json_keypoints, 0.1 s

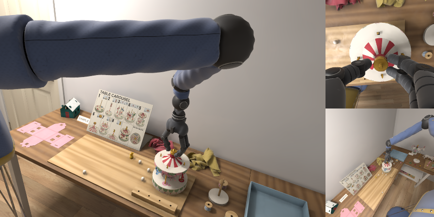R 768 -321 975, 0 0 -100, 12 -99 0, 31, tips 0 -29 176, 15 25 178, -15 25 178. Base. Camera 16 -803 1645, 71 54 -45, 64 -76 10
{"arm": {"points": [768.5, -320.8, 1095.2, 765.0, -295.7, 975.2, 771.1, -346.7, 975.3], "thumb": [0.0, -28.5, 176.3], "index": [15.2, 25.2, 178.3], "middle": [-15.2, 25.5, 177.9]}, "base": [0.0, 0.0, 0.000]}

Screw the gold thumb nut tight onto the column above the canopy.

{"arm": {"points": [768.6, -320.2, 1095.6, 765.7, -299.1, 975.6, 770.7, -342.1, 975.7], "thumb": [0.0, -24.5, 176.3], "index": [15.2, 20.2, 178.3], "middle": [-15.2, 20.5, 177.9]}}
